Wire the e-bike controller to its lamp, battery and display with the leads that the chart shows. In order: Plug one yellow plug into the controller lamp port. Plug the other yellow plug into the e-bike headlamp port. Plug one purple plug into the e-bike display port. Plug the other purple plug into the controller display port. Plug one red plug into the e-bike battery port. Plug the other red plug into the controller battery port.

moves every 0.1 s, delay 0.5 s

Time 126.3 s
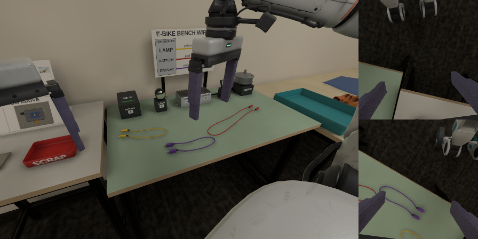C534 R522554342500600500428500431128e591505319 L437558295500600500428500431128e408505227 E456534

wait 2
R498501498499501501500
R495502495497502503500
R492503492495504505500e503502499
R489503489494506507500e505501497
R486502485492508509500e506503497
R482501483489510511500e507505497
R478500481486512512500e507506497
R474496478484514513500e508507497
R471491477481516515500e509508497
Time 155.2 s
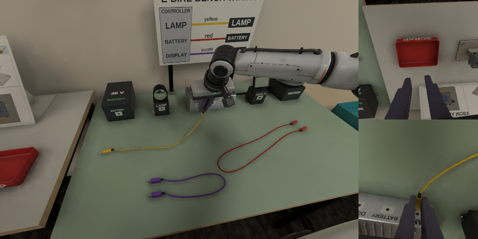C544 R524603371493592539402501482010e595534310 L379552292489591540404500472026e367528202 E484544

R499500505
R499500506
R499500507
R499500508
R498500510
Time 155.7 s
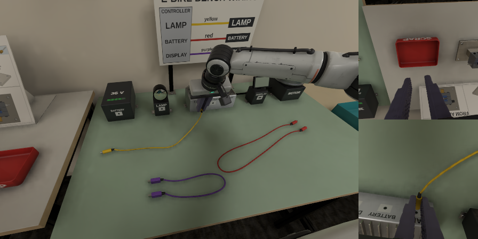C544 R523604373494592538402501482010e593534311 L379552292489591540404500472026e367528202 E484544

R498500511
R498501512502500501500
hold
hold
hold
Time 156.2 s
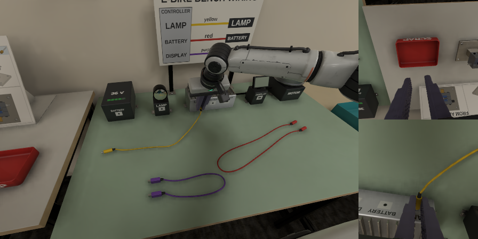C544 R522604375494593537402501482010e591535313 L379552292488591540404500472026e367528202 E484544

R500501503
R500501498
R500500497
hold
R500500498
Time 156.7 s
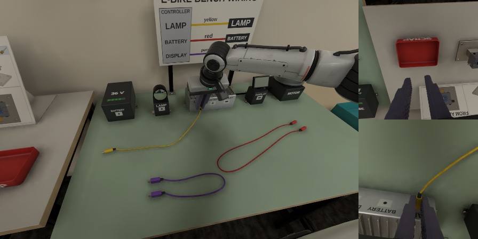C544 R522604377494593536402501482010e590535313 L379552292488591540404500472026e367528203 E484544

hold
R500500498499500500516
R500500499e499495500
R500500500e499495500
Re500500500
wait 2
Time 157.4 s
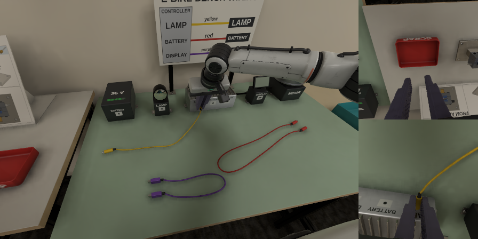C544 R522604376493592538402500483010e591535312 L379552292489591540404500472026e367528202 E484544

hold
hold
hold
R500493497
R499483492
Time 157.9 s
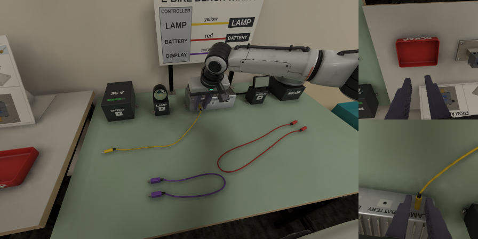C544 R522604376493592538402500483026e591534312 L379552292489591540404500472026e367528202 E484544

R493469484
R486461477500499500500
R474462471500492500500e492481501
R462468469499483500500e487483503
R457478470499476499500e486489504
R456487473499472500500e485495505
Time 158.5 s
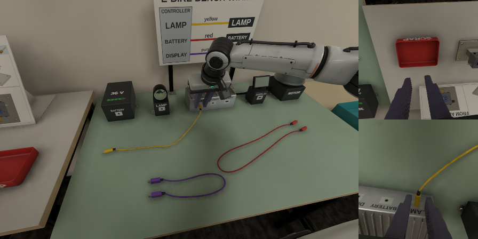C544 R522599374493592538402500483026e592533312 L379552292489591540404500472026e367528202 E484544

R455494475499470500500e483500506
R454498475499469500500e479502507
R453502476499469501500e477504507
R453503477500469501500
R454506477500469501500
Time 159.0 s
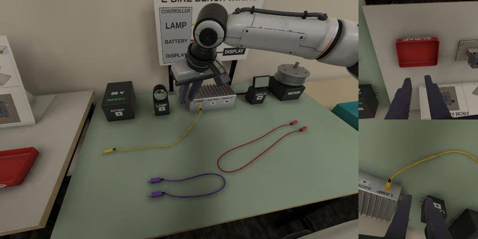C544 R504582358483592534411501455026e588524313 L379552292489591540404500472026e367528202 E484544

R455509478500469500500
R455511479500469500500
R455512479500470501500
R456515480500470501500e459511500
R458518480500470500500
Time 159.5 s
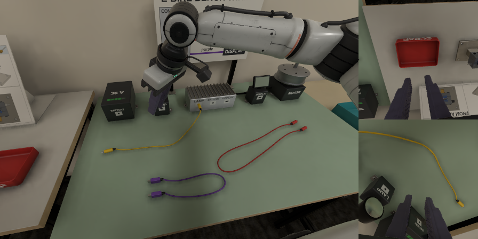C544 R478581344467593518451500413026e575525316 L379552292488591540404500472026e367528202 E484544

R460521482500474500500
R463524484500480501500
R475522490501489501500
R487517495
R496509499
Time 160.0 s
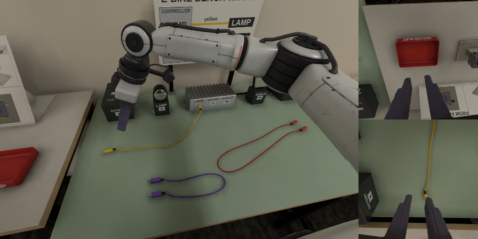C544 R453589333463593496508499400026e554532318 L379552292488591540404500472026e367528202 E484544

hold
R500500501
hold
R500501500500499500500
R501510500501498500500
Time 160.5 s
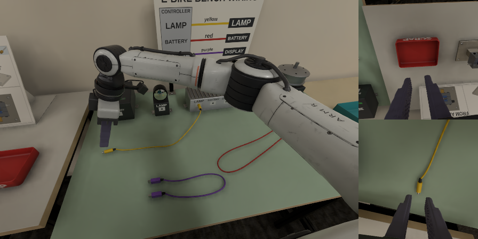C544 R439600326465593487532499405026e535540315 L379552292488591540404500472026e367528202 E484544

R501520500501498500500
R501525501501498500500e498509500
R500524500501498500500
R500515500
R500508500
hold
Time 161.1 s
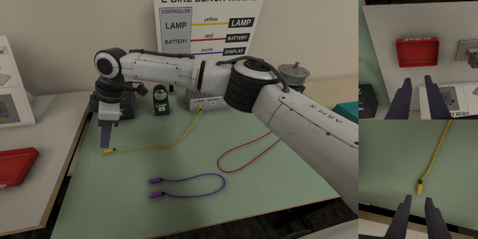C544 R439602326465593487534499406026e535541315 L379552292489591540404500472026e367528202 E484544

hold
R500500500500500500474
hold
hold
hold
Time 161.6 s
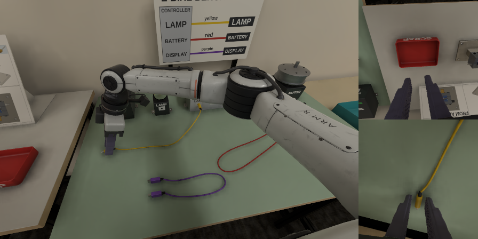C544 R439611326465593487536501407026e535545314 L379551292489591540404500472026e367528202 E484544

hold
hold
hold
hold
R501492500
R502483501500501500500
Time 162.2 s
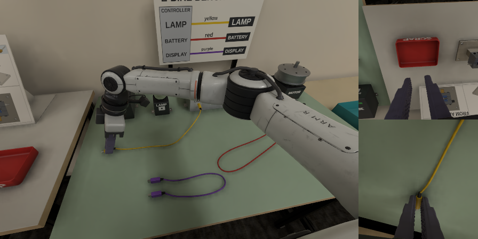C544 R439611326466593487536501407011e535545314 L379551292489591540404500472026e367528202 E484544

R507471503500506500500
R512462505500513500500
R518464508500521500500
R522471511499528500500e531476505
R526479514499532501500 Le500498499
R530484515500533500500
R532489516500533500500
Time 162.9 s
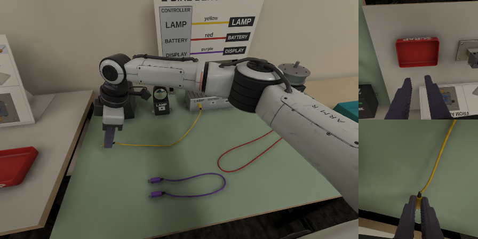C544 R442602327465593490529501404011e537541315 L379551292489591540404500472026e367528202 E484544

R532494518500533500500
R533498520500532500500
R533501520500532500500
R531505521500533501500
R530509523500533500500
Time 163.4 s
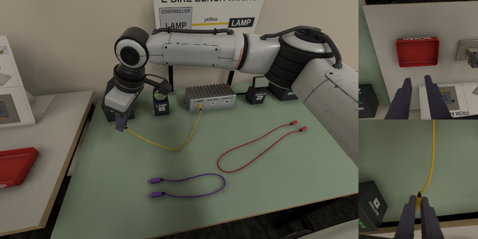C544 R456589335464592511473502404011e553529318 L379552292489591540404500472026e367528202 E484544

R528512524500533500500
R525516526501532500500
R520521529501526500500
R514525530501519500500e492511502
R507522524500510500500e493508501
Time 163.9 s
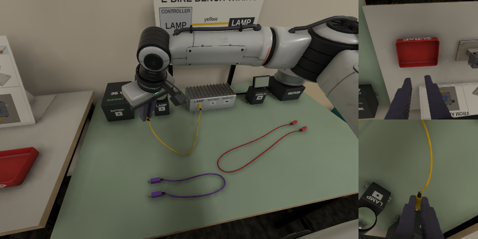C544 R474590346476592531422501438011e564525318 L379552292489591540404500472026e367528202 E484544

R502514515
R500506507
hold
hold
hold
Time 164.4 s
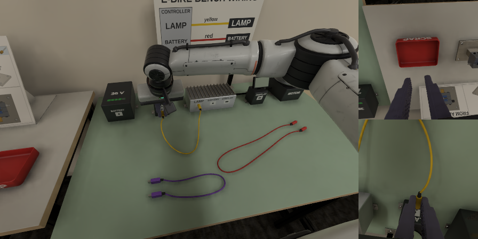C544 R485602362494592539402501482011e561530318 L379552292488591540404500472026e367528202 E484544

R497502502500500501500
R496503504499500501500
R496502505
R497500505
R499500506
R499500506
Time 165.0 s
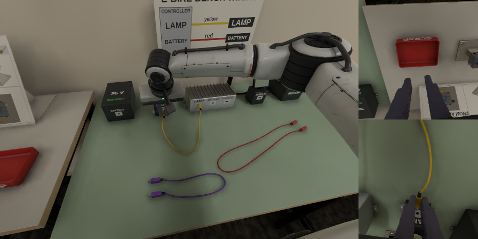C544 R485603364494592539402501482011e561531319 L379552292489591540404500472026e367528202 E484544

R499500506
R498500507
R498500508
R498500510501500501500
R498500511
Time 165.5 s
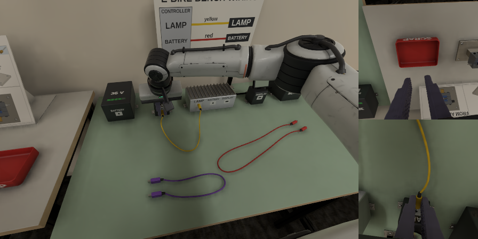C544 R483604367493592538402500482011e559532319 L379552292489591540404500472026e367528202 E484544

R497500512
hold
hold
hold
R499500503
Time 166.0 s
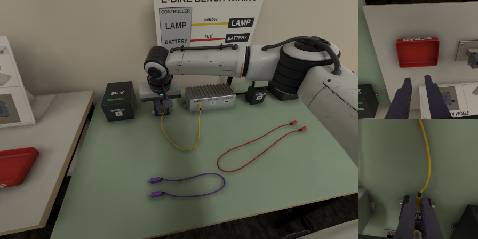C544 R483604369493593537402500482011e557533319 L379552292488591540404500472026e367528202 E484544

R500500498
R500500497
hold
hold
R500500499499500500515
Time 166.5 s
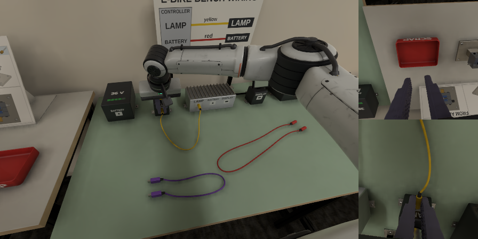C544 R483604370494593537402500482011e557533319 L379552292488591540404500472026e367528202 E484544

R499500500
hold
hold
hold
hold
hold
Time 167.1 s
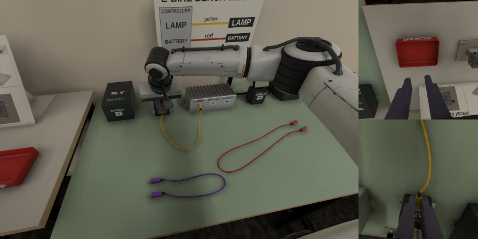C544 R483604369493592538402500482011e558533319 L379552292489591540404500472026e367528202 E484544

R501493497
R501485493
R501474484500497501500e511482498
R501467475500493502493e519479497
R499470469498484504500
R497479466496475506500
R497486465495471508500
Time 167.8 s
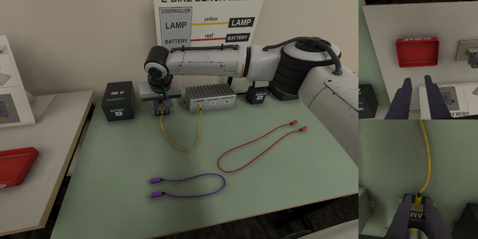C544 R483603368493592538402500482026e559532319 L379552292489591540404500472026e367528202 E484544

R497491463495470508500
R497494461494470507500
R497497460493470506500
R498500460492470505500
R499502460491470504500e506512499
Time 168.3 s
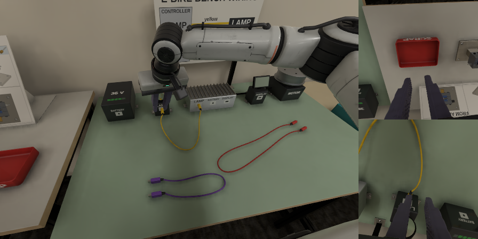C544 R482587353475592531411491455019e575527317 L379552292489591540404500472026e367528202 E484544

R500505460491470504500e502512500
R501507460491470503500
R502509461491470501500
R502511463491471501500
R503516465492474500500
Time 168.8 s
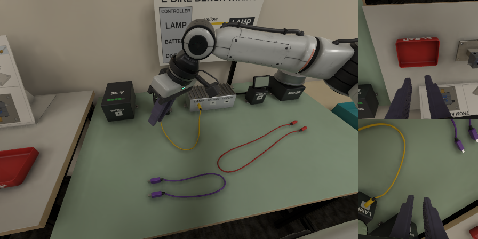C544 R481585333456590503447477419019e584533315 L379552292489591540404500472026e367528202 E484544

R504520469494478499500
R503519479496487499500
R501516489498495500500
R500509496500499500500
hold
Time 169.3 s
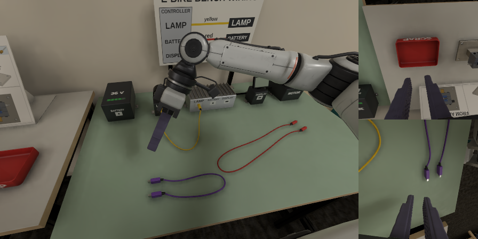C544 R482589312462585463499460408019e580541316 L379552292489591540404500472026e367528202 E484544

hold
R500508501
R500515502501500499500e499502500
R500517501
R499516501
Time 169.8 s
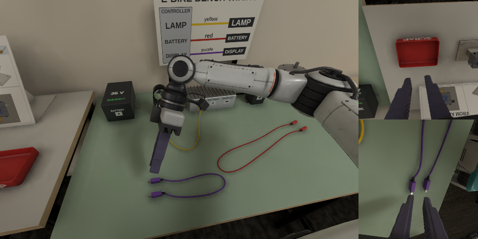C544 R483598302472582450519454413019e575547317 L379552292488591540404500472026e367528202 E484544

R500516501
R500515501
R500510500
R501506498
R501503497
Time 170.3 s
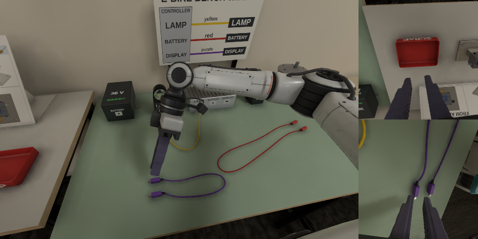C544 R483603302473583451518455413019e574548317 L379552292489591540404500472026e367528202 E484544

R502502495
R502503493
R502504494
R501504497
R501503500502500500500
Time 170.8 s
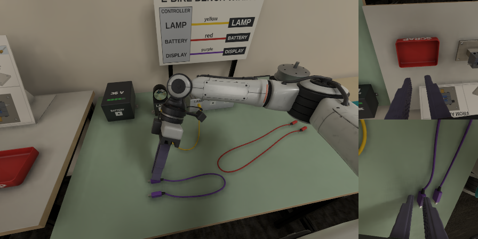C544 R483609302472583451518455413019e575551316 L379552292489591540404500472026e367528202 E484544

R501503501509500501500
R501503501516500503500
R500501499518500504500e512487499
R500501499517500503500
R500501500516500503500
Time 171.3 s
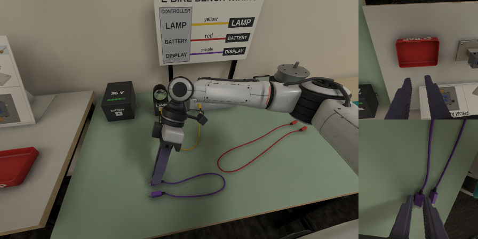C544 R483610299472583451518454413020e575552316 L379552292489591540404500472026e367528202 E484544

R500501499515500503500
R500500499512499503500
R500500499509499502500
R500500500505500501500
hold
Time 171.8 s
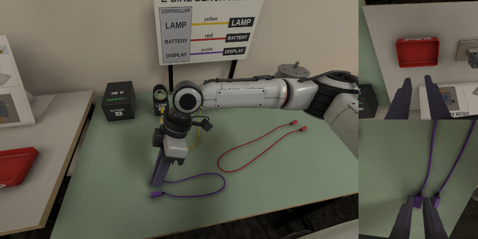C544 R484611299468591474520479404019e580547316 L379552292489591540404500472026e367528202 E484544

hold
R500500500500500500497
hold
hold
hold
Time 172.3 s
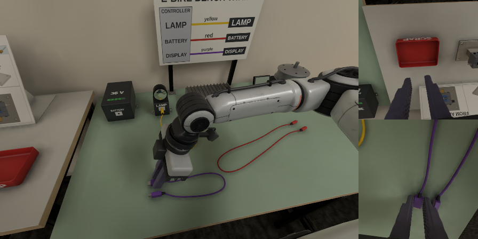C544 R484611299464593493520500402019e582545315 L379552292489591540404500472026e367528202 E484544

R500500500500500500497
hold
R500501500
R500504500
R500507500
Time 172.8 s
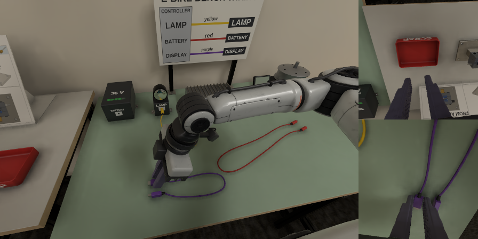C544 R484611299464593493520500402017e582545315 L379552292489591540404500472026e367528202 E484544

hold
R500505500
hold
hold
R502496501500500499492
R505487502500500499492
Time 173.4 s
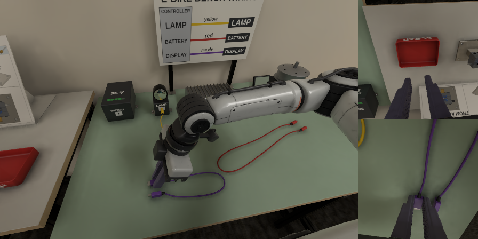C544 R484612299464593493520501402017e582546315 L379552292488591540404500472026e367528202 E484544

R514473508500502500492
R526465516500504501500e531479490
R538467523500510501500
R545473527500516500500
R548479529500520500500
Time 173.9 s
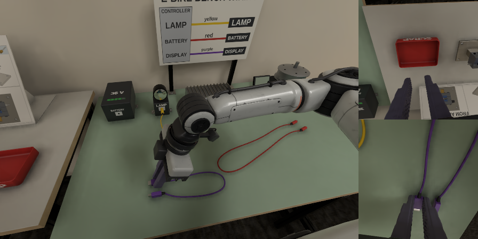C544 R485609299465593493520500402016e583544315 L379552292489591540404500472026e367528202 E484544

R549484531500522500500
R550489532500522500500
R550491533500523500500e533497467
R550493533500523500500e527495468
R550495533500523500500
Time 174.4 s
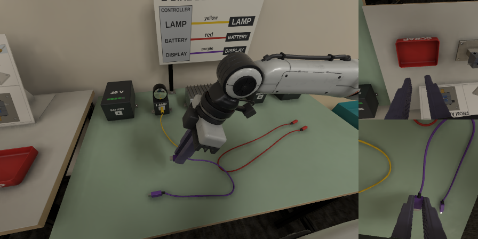C544 R505592312462593502497501400016e606536304 L379551292489591540404500472026e367527202 E484544

R550497534501523500500
R550498534501523500500
R550499534501522500500
R550501535501522500500
R550503535501523500500
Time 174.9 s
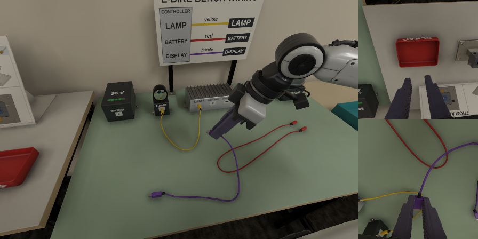C544 R533588330465592518455500411016e624536285 L379552292489591540404500472026e367528202 E484544

R550504536501523499500
R549506537501523499500
R547508537501523500500
R546511539501521500500
R543514541501519500500
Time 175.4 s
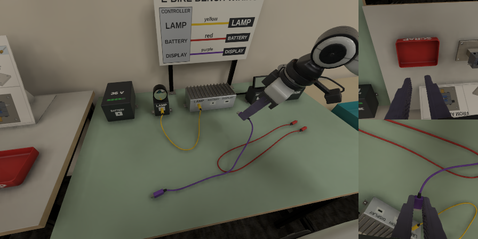C544 R558588347474592531424500435016e630537276 L379552292489591540404500472026e367528202 E484544

R536518541501514499500
R528521539501508499500e489501520
R515519529e491500517
R504513518
R499506509
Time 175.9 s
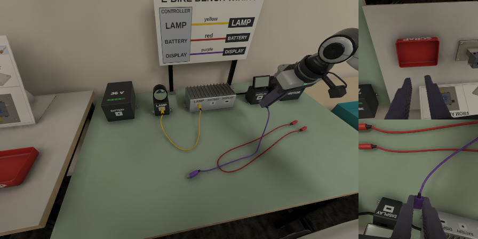C544 R585593368489591539404500472016e630538276 L379552292489591540404500472026e367528202 E484544

R499502503
R499500500501500500500
hold
R500500500
hold
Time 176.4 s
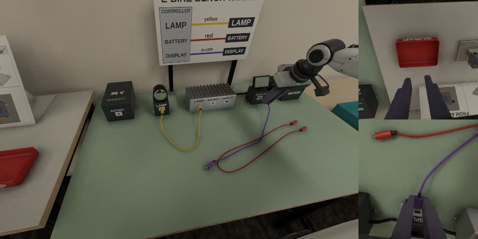C544 R596602383493591540402501482016e624539285 L379552292489591540404500472026e367528202 E484544

R498503502499500501500
R496506504498500501500
R497504506
R499501506
R499500505
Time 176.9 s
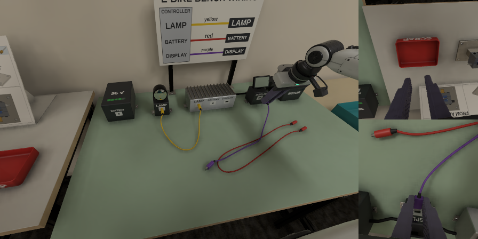C544 R596602384494591541402501482016e624539285 L379552292489591540404500472026e367528202 E484544

R499500505
R498500506
R498500508
R498501509
R498501511
